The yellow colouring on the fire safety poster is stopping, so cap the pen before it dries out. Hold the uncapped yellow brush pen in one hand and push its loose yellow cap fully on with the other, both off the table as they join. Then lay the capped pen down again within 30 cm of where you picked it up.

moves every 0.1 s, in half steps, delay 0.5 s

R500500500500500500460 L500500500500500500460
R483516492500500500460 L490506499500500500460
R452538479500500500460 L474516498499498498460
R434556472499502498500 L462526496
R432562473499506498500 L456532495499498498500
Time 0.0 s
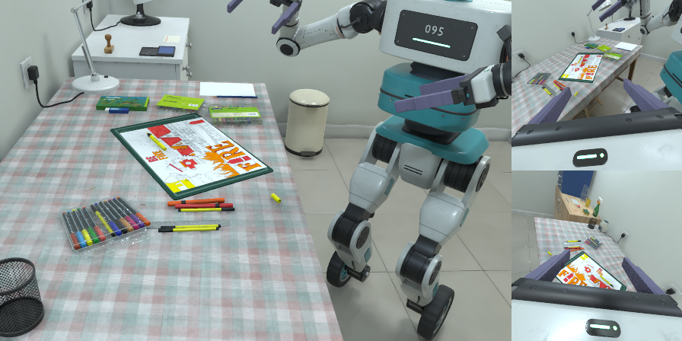C530 R503575570450542424413474542128e540610661 L590594489431545556562499578128e689615470

R442554478497516495460 L455534496497498499460
R455544486493528490460 L455534496497498499460
R461536492492534488460 L456536495498498497475
R464534493493536486460 L456538495
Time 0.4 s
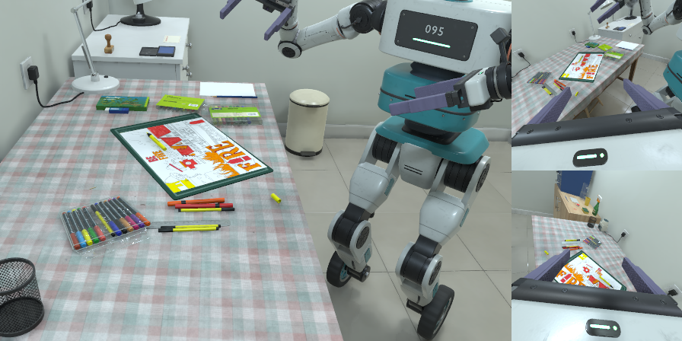C530 R496580567451543424413475542118e541611661 L586596489430546555562499579122e687615470

R464536493493536486460 L457538497499496498500
R464536493494536487463 L459540496497496499500
R466536491494536487500 L459540496496498498500
R467538493491534487500 L459540496498498497500
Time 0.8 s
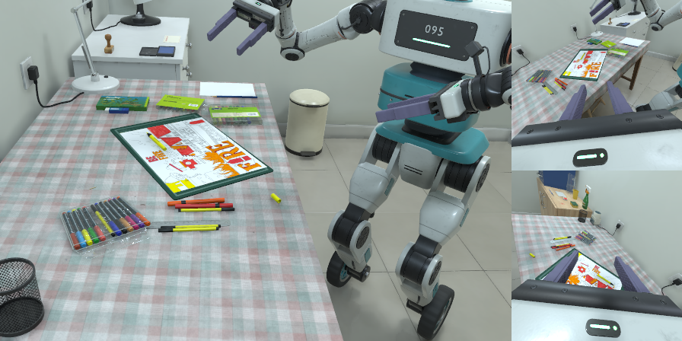C530 R484592563442544431419481555088e543614661 L576604488431548554561500579046e681617471

R468540495491534487500 L459540496
R468538495493534486500 L462540496497498499500
R468538495493536486500 L462542496496496498500
R471542495493534486500 L461542495
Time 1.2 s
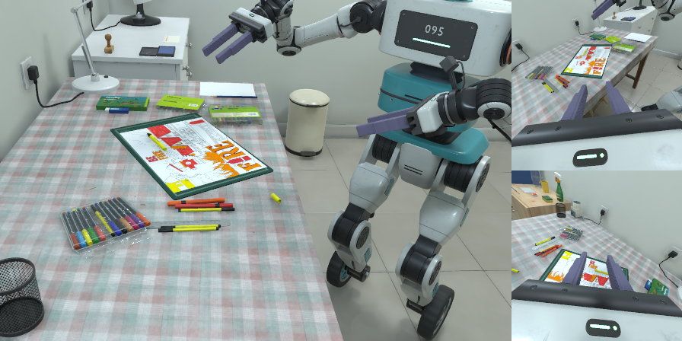C530 R475600561429548448438493578034e536608658 L566614487431550552560500580046e673618473

R474542493493534486500 L462542496499498498500
R474542493493534486500e483520437 L462542496499498498500
R474540493494534487500e480500448 L462544496498498497500
R472540494494534487500e481492453 L463544495496496498500
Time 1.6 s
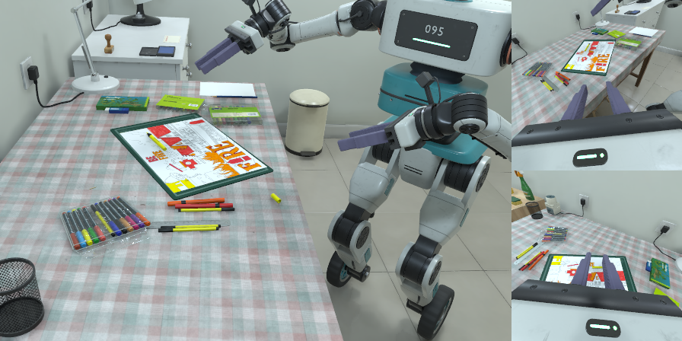C530 R469608560423552463458502591028e531605653 L558622486431551551559500581046e669619474

R474542493493534486500e483490452 L465544497
R477542494493534486500e483488452 L465546497
R478542493493534486500e484486453 L467540498
R477542494493534486500e486486454 L470538498
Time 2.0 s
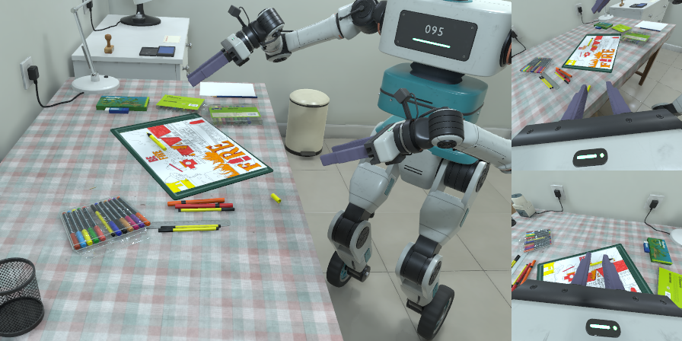C530 R463617559422560481484511598028e527610639 L549631486431553550558499581046e663620477

R478542495492534488500e488484453 L472534497
R480544494492534488500e488482453 L474530498
R478542493493534486500e489476450 L479526497
R478542493493534486500e492476448 L484524498
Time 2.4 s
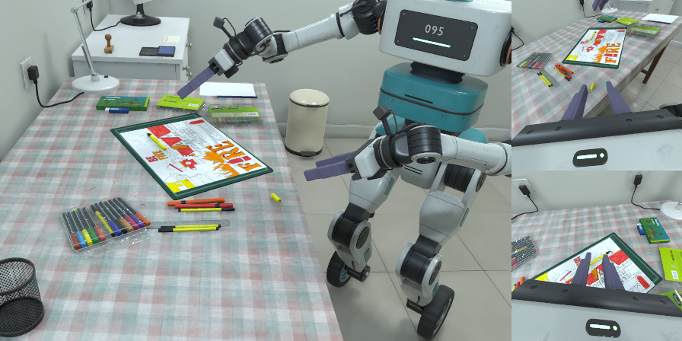C530 R457626557426567499512516598028e523608628 L541641485431554548557500582046e657621480

R480542492491534487500e494476444 L490514499
R481542493491534487500e497476445
R481542493493532486500e501472440
R483542492494532487500e505470432 L500500500
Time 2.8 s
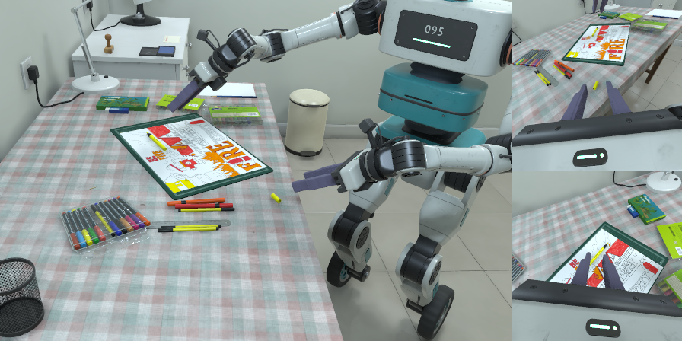C530 R452636556435575514540518590028e520604617 L535648484431554548557500582046e651620482

R487530494495524492500e506478448
R493512497e503490479
hold
hold
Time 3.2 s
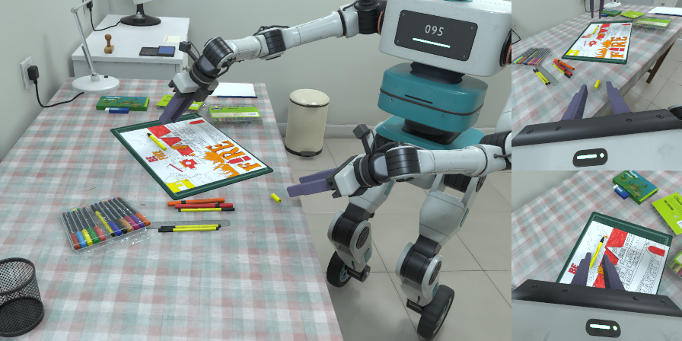C530 R447647554451583526567516573028e519597601 L534651484431554548557500582046e648620484

hold
hold
hold
hold
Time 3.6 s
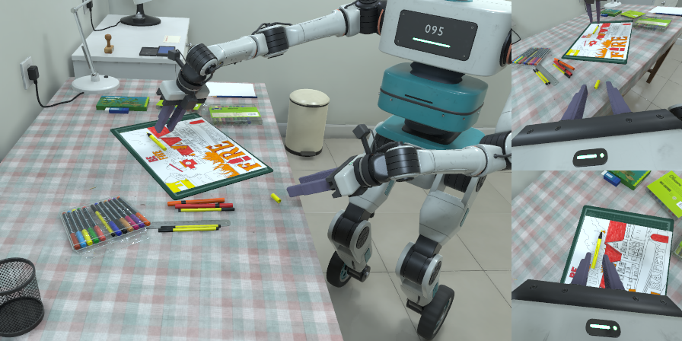C530 R445650554457586529575515565028e519594594 L534651484431554548557500582046e648620484

R491516504502500499500 L479514512491500487500
R481530510502500496500 L462528525484498475500
R481534510502500496500 L456532531482498473500
R486530507 L463532524485498477500
R491526504502500499500 L472530519489498483500
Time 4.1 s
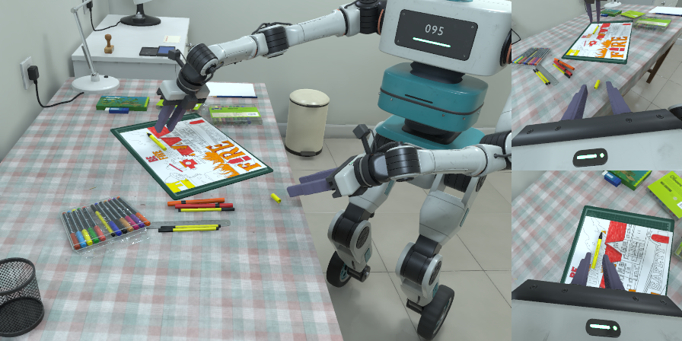C530 R445650554457585529574516565028e519594594 L534651484431554548557500582046e648620484

R495524503 L478528514493500490500
R497516499 L488524508
R498514501 L493518504
L498512501
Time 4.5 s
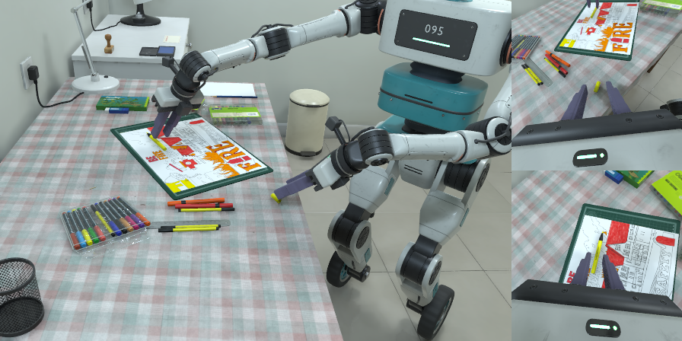C530 R441657555459586530575513565028e521594589 L525657490442571540556499583046e635611488

hold
hold
hold
hold
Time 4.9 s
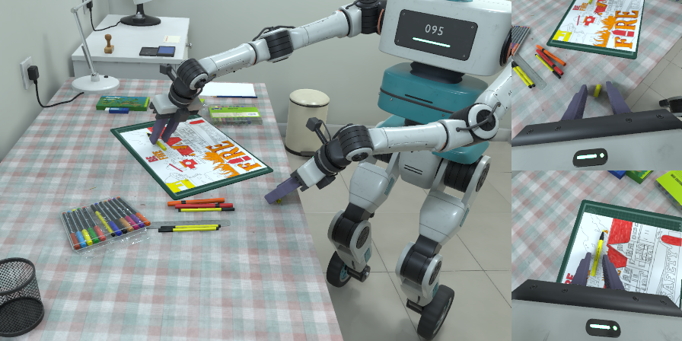C530 R440661556459586531575512565028e522595586 L522662492445575538556499583046e630608491

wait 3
R499502498500500500472 L502502499500500500460
L502502499500500500460
L502502499500500500460
R500502500
hold
L498502501499500498476
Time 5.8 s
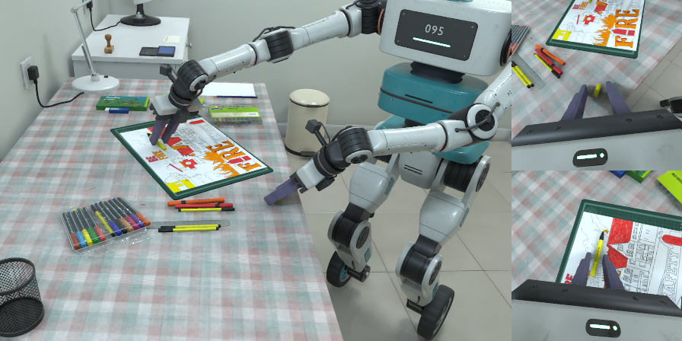C530 R440662556459586531575512565028e522595586 L522663492445574538556500583046e630609491

hold
hold
hold
hold
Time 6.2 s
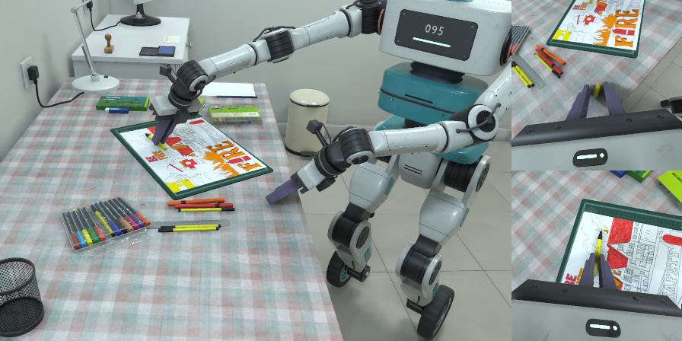C530 R440662556459586531575512565010e523595586 L522663492444574538556500583024e631609491

hold
R513474491497498499500e485492532 L494486502503496498500
R528446481494494499500 L490472499509490496500
R547442474489486498500 L490468499513484494500
R561450462486478497500 L492478498514480493500
R576456455483474497500 L492484498517478493500
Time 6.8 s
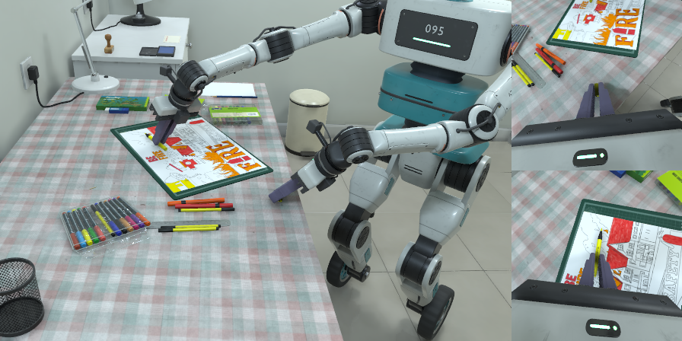C530 R440662556459586531575512565010e522595586 L522663492445575537556500583010e630609491

R584460449481472496500 L491486497519476492500
R589466446480470494500 L489484495519476492500
R591472445480470494500 L488484496519476492500
R591474442479472497500 L489488495518476491500
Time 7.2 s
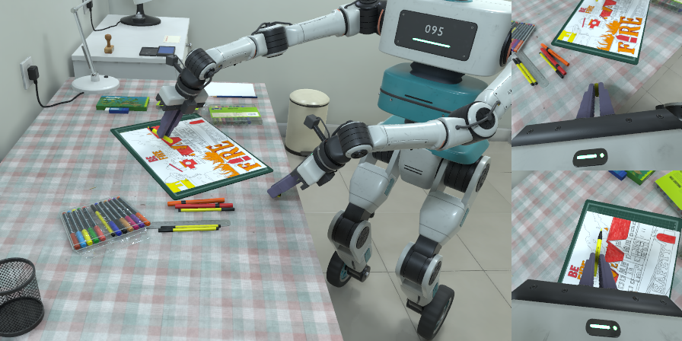C530 R448652551457588522569516570010e518594601 L521658491444574538548492587010e629607491

R593474441479472497500 L489486495518476491500
R596478442481470496500 L488486496519474492500
R596480442481470496500 L488488496519474492500
R597484441478470495500 L488488493519476492500
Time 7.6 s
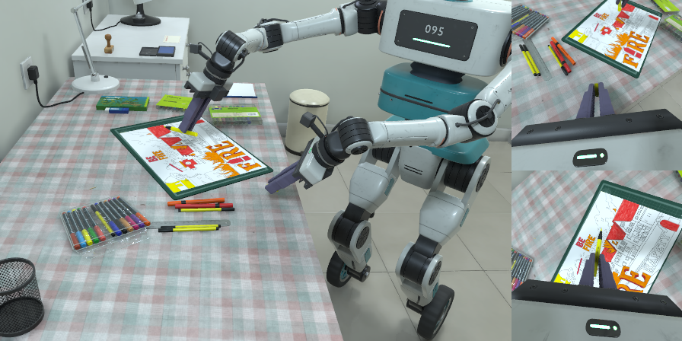C530 R464644541456590503555525580010e517595610 L519655491442572538533478592010e628606491

R596484439478470495500 L488488493518476491500
R596486442479470497500 L487488494519476490500
R597488441479470497500 L487488494519476492500
R597492441479470497500e504514492 L487488494519476492500
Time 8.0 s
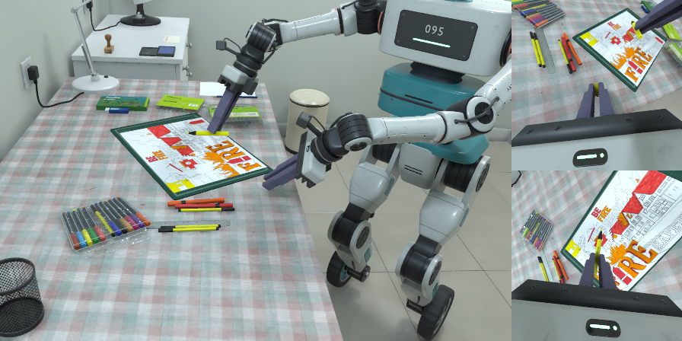C530 R484639529459589480538537585010e517596616 L516652490440571537513463592010e627604491

R597494441479470497500 L488490493518476491500
R591498445481472496500 L487488494518476491500
R580502450483474497500 L488486493519476492500
R559510459486480497500 L493488497519476492500
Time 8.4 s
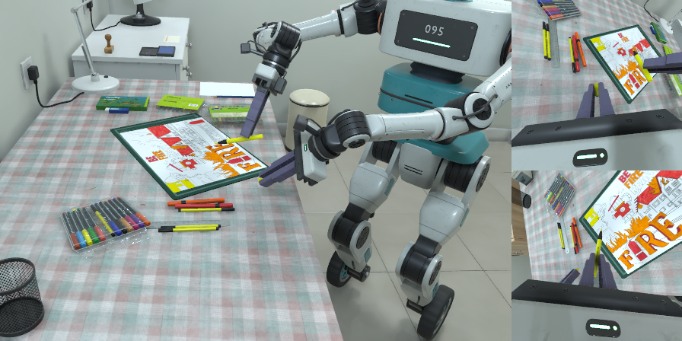C530 R505636516468585458519549585010e518599616 L514650489438570536493449586010e625602492

R540518469489484498500 L500490500518476491500
R520514482493490500500 L503496501514482493500
R506506494 L502498499
hold
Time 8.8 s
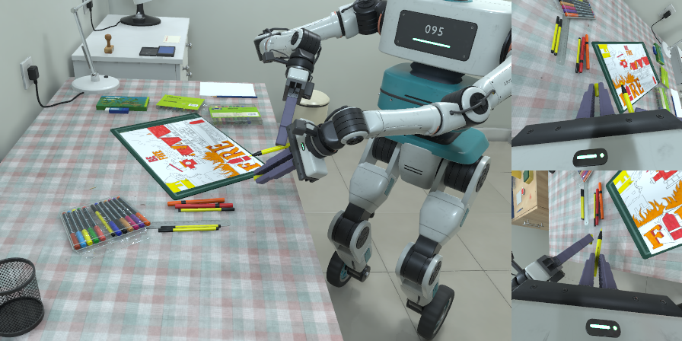C530 R527634503481578440502562579010e519604613 L511647487436569534475439575010e623599493

hold
hold
hold
hold
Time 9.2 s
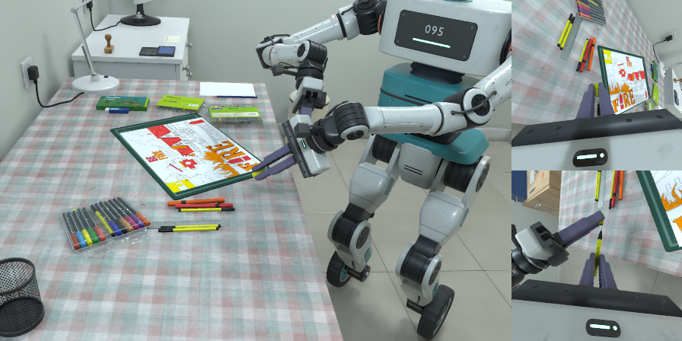C530 R536637496490573432494568573010e521608612 L510645487435568532459432561010e625600492

R500500500 L498498501
hold
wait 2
L503504501e502510503
L508506502e508520502
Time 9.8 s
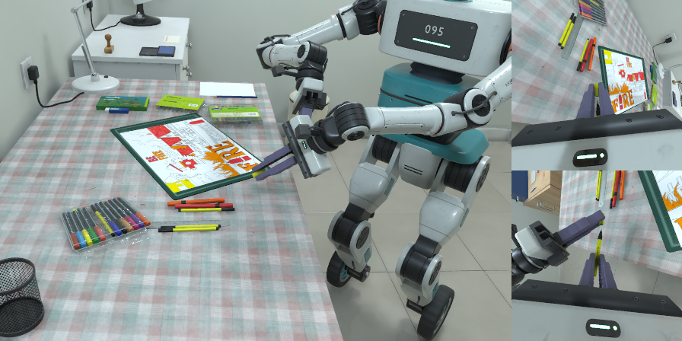C530 R536637496490572432494568573010e521608612 L510645487434568533459432560010e625600492

L519500507e522530490
L527494508
L524494508
L516496506
hold
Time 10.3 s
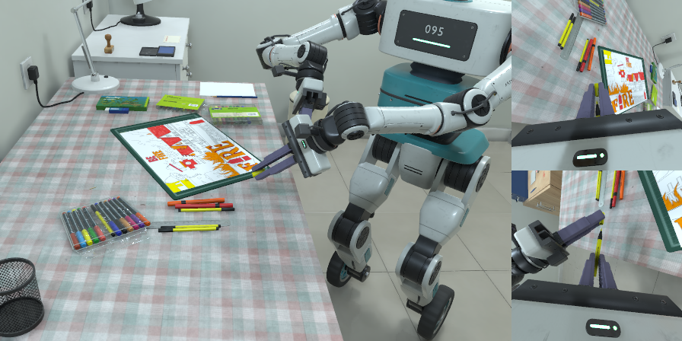C530 R536637496490572432494568573010e521608612 L510645487434568533459432560010e625601493

hold
hold
hold
L500500500
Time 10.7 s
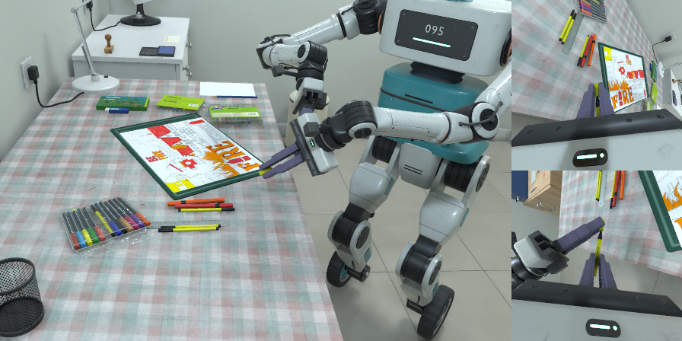C530 R536637496490572432494568573010e521608612 L515644489434568532459432560010e631608489

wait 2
L502502499
L504500499
L508498502
L509498503
L513498506
L516496506
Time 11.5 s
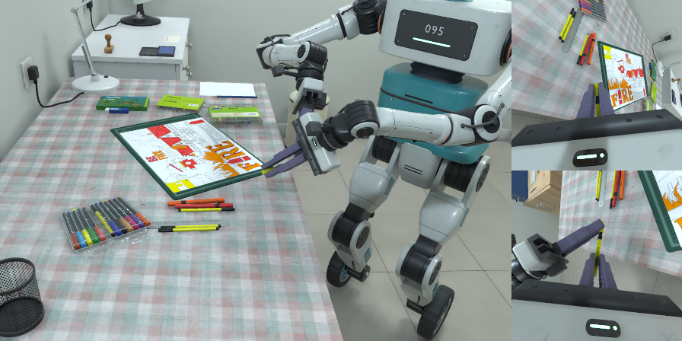C530 R536637496490572432494568573010e521608612 L516644489434568533459432560010e631608489

L515496505
L513496508
L510496508
L506498506
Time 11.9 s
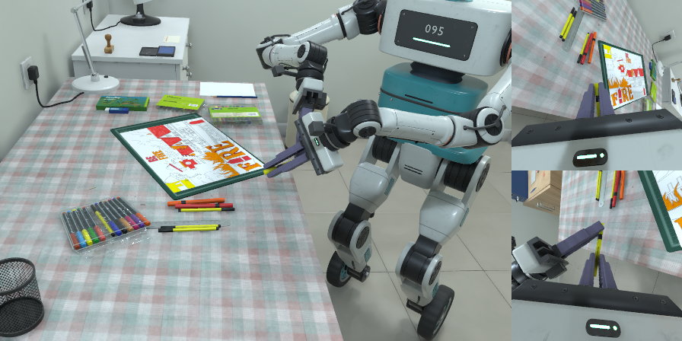C530 R536637496490572432494568573010e521608612 L517644489434568533459432560010e633609489

L499500503
L491502501
L489504498
L489504498
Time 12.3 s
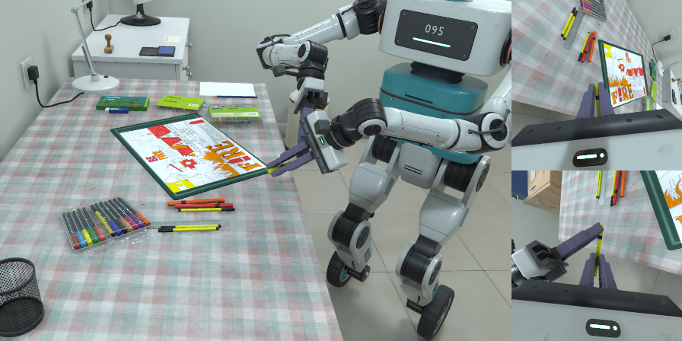C530 R538637496492573432493568573010e521608612 L520643489434568531459432560010e636612487

hold
L496502498
hold
hold
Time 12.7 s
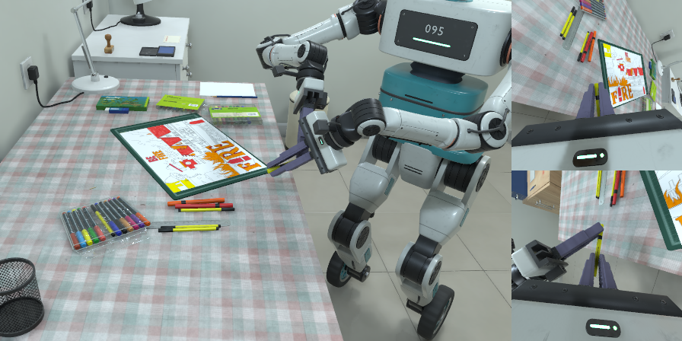C530 R537637496491573432493568573010e521608612 L519643490434568532459432560010e634611488

L497502499498500501520
hold
hold
hold
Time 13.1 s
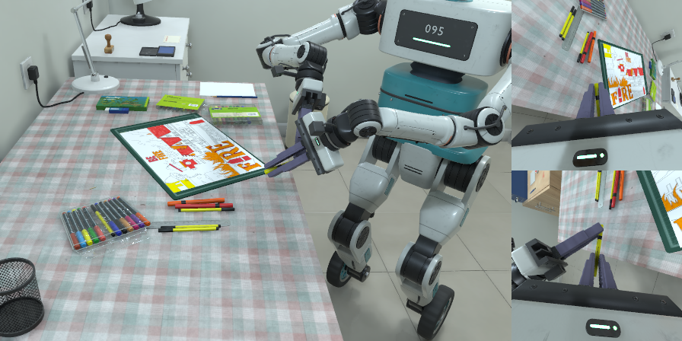C530 R535638496490573432494568573010e521608612 L518644489435568533459432560010e633609488

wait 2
L502496499
L510478489
R495502503 L517458479500498500500
R478504521506498506500 L523442477493492497500
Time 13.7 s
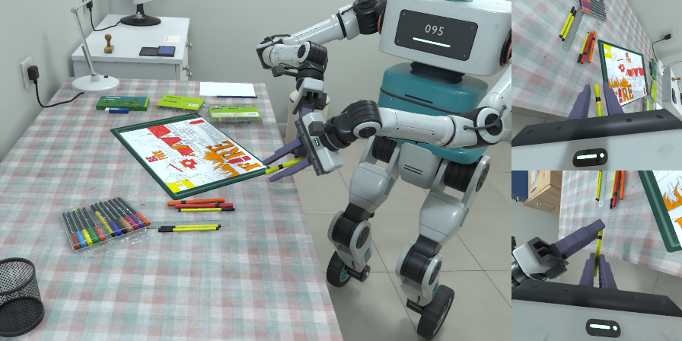C530 R536637496490572432494568573010e521608612 L517644489435568533459432561030e633609489

R456506543515498512500 L525434484485488495500
R438506558520496516500 L524434486481484496500
R426510566524496518500e485462536 L524438486481482496500
R420514567525496520500 L520448487482486495500
R420516567525496520500 L515456490486490497500
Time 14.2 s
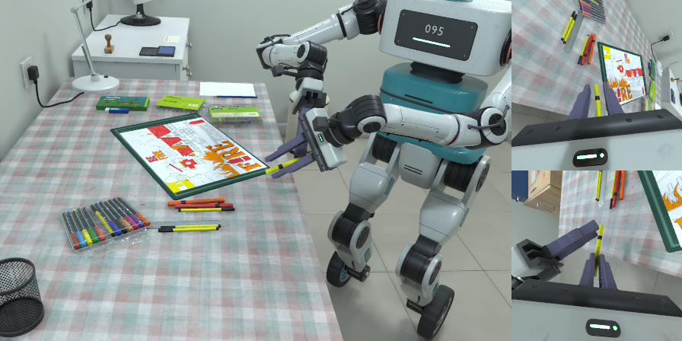C530 R535638497490573432493567573010e521607613 L520638486434569531458432561030e635608485

R421518566525496520500 L508476495492494498500
R420520564525496520500
R419524563525496520500
R419526563525496520500
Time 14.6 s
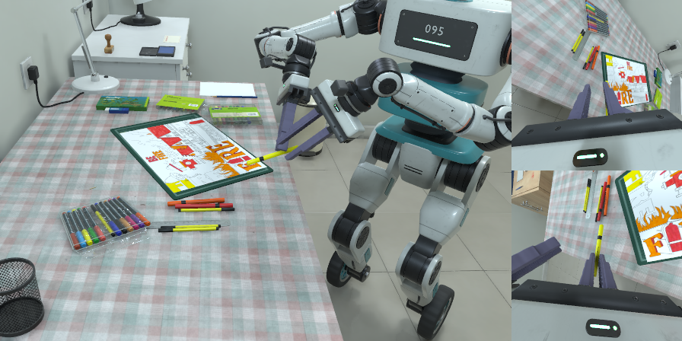C530 R521639510482581444483554583010e518600621 L525623483434574513449443564030e639603480

R420528564525496520500
R421530562524496518500
R426536558524496518500
R433538551522496519500
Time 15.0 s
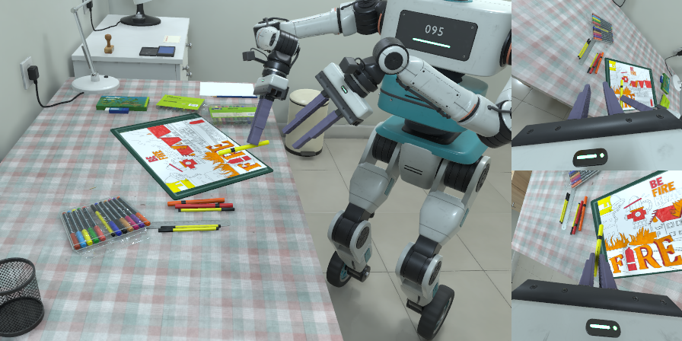C530 R505643523473586457474537589010e518597626 L527619482434575506445447565030e639602479

R447540540514498515500e501496509
R461540528508498509500e501496509
R478534517e503506505
R493526507
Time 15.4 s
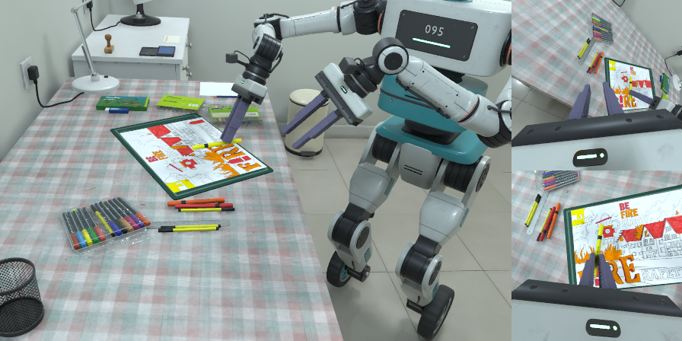C530 R488649537462588472467516593010e518595631 L527619482434575506445447565030e639602479

R498514501
hold
hold
hold
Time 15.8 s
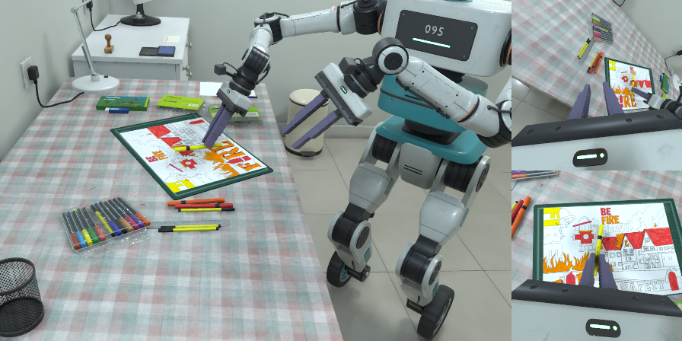C530 R475658546453586481464501593010e519594632 L527619482434575506446447565030e639602479

R500500500500500500520
hold
hold
hold
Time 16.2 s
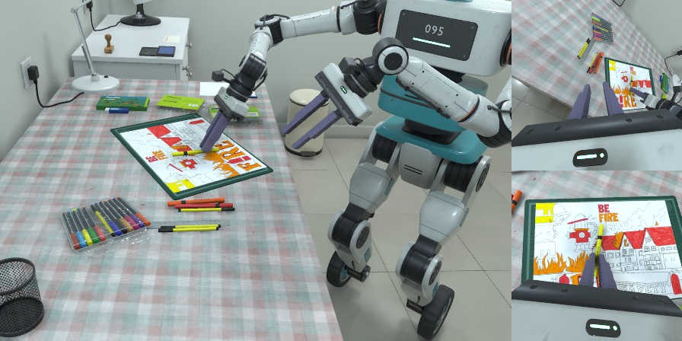C530 R474662547453586481464500593010e519596633 L527619482434575506446447565030e639602479

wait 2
R503484501
R508458504
R519438511
R536430522
R545428525
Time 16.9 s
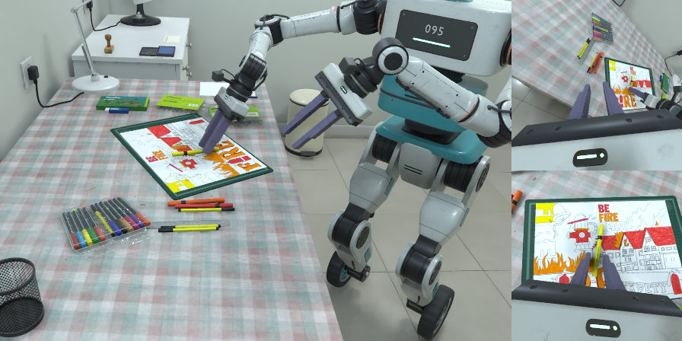C530 R474662547453586481464500593030e519596633 L527619482434575506446447565030e639602479

R548436529
R544446526
R536456522
R523470513
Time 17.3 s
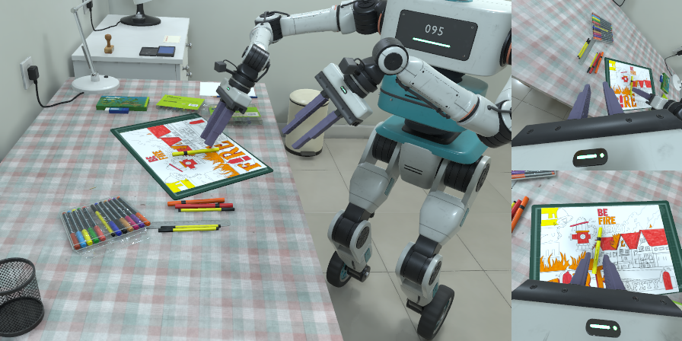C530 R477654548453586481464500593030e519593635 L527619482434575506446447565030e639602479

R511488505
R501498502
hold
hold
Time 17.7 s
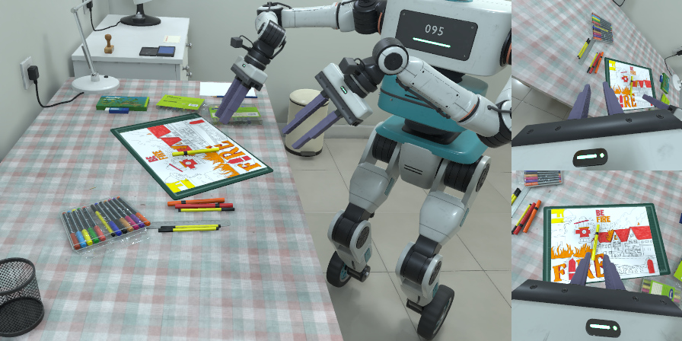C530 R487638554453586481464501593030e520586642 L527619482434575506446447565030e639602479

hold
hold
hold
hold
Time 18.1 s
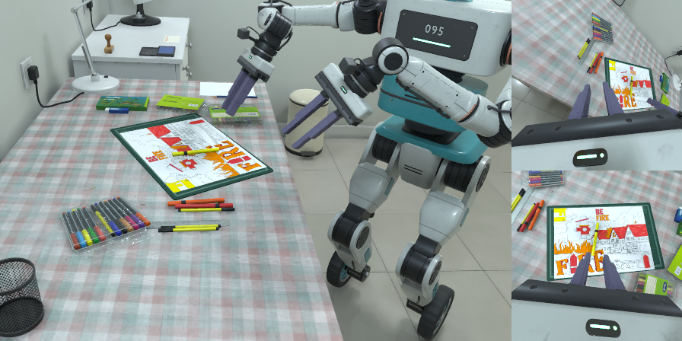C530 R490636556453586481464500593030e520586643 L527619482434575506446447565030e639602479

hold
hold
hold
hold
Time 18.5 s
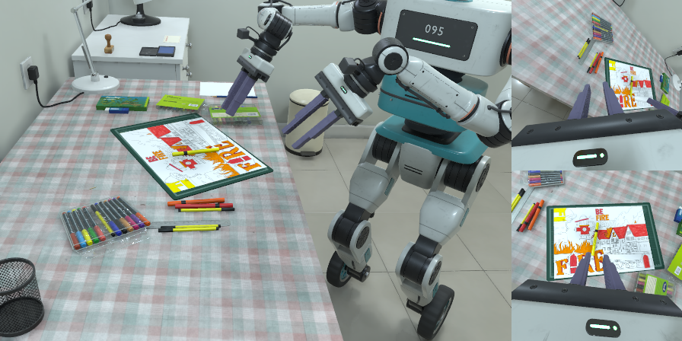C530 R489636556453586481464500593030e520586643 L527619482434575506446447565030e639602479

hold
hold
hold
hold
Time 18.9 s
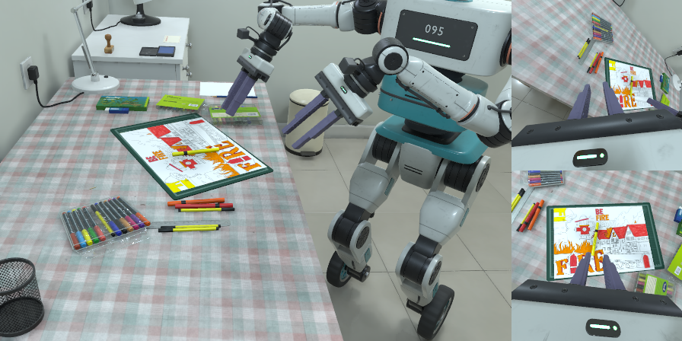C530 R489636556453586481464500593030e520586643 L527619482434575506446447565030e639602479

done
